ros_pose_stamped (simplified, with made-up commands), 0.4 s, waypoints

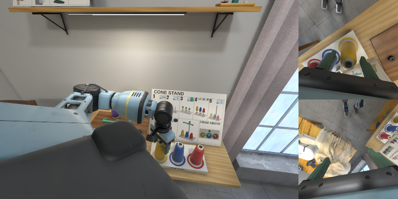R 401 -159 498, 0 0 -100, 0 100 0, 110. L 371 335 108, -1 -1 -100, 1 100 -1, 69. Base. Head 53 34. Camera 99 70 636, 50 66 -56, 80 -61 0
right_pose: {position: {x: 0.4015, y: -0.1592, z: 0.4979}, orientation: {x: 0.000, y: 1.000, z: 0.002, w: 0.001}}
right_gripper: {position: 0.1100}
left_pose: {position: {x: 0.3711, y: 0.3351, z: 0.1080}, orientation: {x: -0.003, y: -1.000, z: 0.003, w: 0.006}}
left_gripper: {position: 0.0695}
base: {forward: 0.0000, left: 0.0000, turn_left: 0.000}
head: {pan: 0.919, tilt: 0.600}

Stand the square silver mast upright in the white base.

right_pose: {position: {x: 0.4016, y: -0.1592, z: 0.4978}, orientation: {x: 0.000, y: 1.000, z: 0.002, w: 0.001}}
left_pose: {position: {x: 0.3693, y: 0.3411, z: 0.1646}, orientation: {x: -0.020, y: -1.000, z: -0.008, w: 0.020}}
base: {forward: 0.0000, left: 0.0001, turn_left: 0.000}
